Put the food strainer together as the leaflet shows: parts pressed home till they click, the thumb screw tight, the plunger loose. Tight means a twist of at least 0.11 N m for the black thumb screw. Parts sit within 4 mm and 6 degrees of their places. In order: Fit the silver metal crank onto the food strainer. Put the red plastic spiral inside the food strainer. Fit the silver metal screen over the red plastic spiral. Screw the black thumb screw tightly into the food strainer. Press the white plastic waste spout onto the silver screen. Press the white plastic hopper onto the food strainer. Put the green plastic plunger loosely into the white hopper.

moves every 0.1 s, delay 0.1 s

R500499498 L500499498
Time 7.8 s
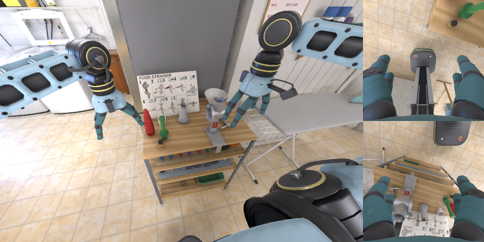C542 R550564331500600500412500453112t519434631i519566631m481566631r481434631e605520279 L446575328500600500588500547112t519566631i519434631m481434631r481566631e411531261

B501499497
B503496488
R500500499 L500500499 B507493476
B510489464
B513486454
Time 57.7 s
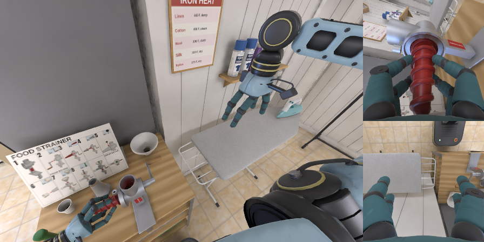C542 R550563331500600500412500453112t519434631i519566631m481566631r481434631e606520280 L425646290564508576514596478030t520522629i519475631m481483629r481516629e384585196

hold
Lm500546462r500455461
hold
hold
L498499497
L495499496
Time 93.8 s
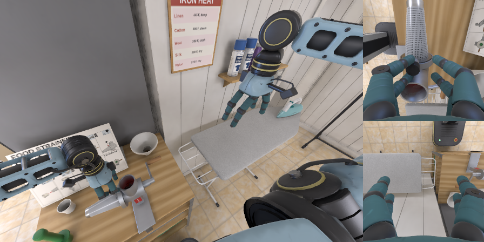C542 R550563331500600500412500453112t519434631i519566631m481566631r481434631e605520280 L431625299501600499452501588029t518523631i519478631m481473632r481522631e384553240

L488501487m500510498
L482501485
L477501486m500511497
L482501483m500514497
L498501474m500515497e493496484
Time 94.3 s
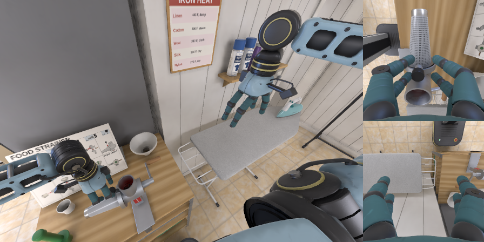C542 R549563331500600500412500453112t519434631i519566631m481566631r481434631e604520280 L426625295501600499452501588029t518523631i519478631m481471632r481523631e380553235

L512500473m500512497
L516499482m500499500
L515499496m500494501
L513499506m500492502
L515500510
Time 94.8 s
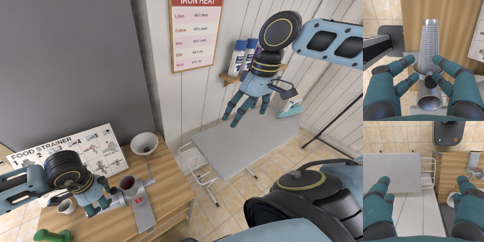C542 R550563331500600500412500453112t519434631i519566631m481566631r481434631e606521279 L429626287500600500452500588029t518523631i519478631m481483630r481526632e381552231

L520500510r500493499
L515500515r500490498
L501500525r500488498
L489499525r500490498
L486499515r500498500
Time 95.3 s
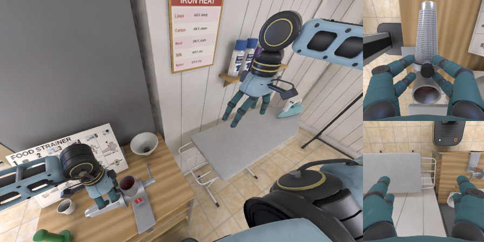C542 R550564331500600500412500453112t519434631i519566631m481566631r481434631e605521279 L433626294500600499452501588029t518523631i519478631m481478631r481523631e384553238

L487500501r500502501
L486500491
L483501487m500505499
L479501487m500508499r500502500
L485501483m500511498
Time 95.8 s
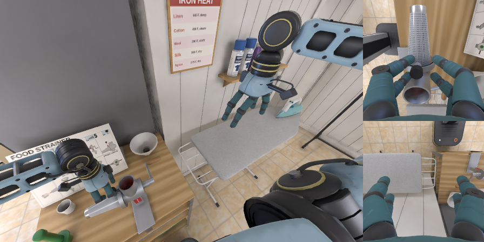C542 R549564331500600500412500453112t519434631i519566631m481566631r481434631e604520279 L428626296501600499452501588029t518523631i519478631m481470632r481521631e382553237

L500501473m500512498
L512500472m500509498
L515499482m500501500e499497497
L513499496m500498501
L512499506m500497501
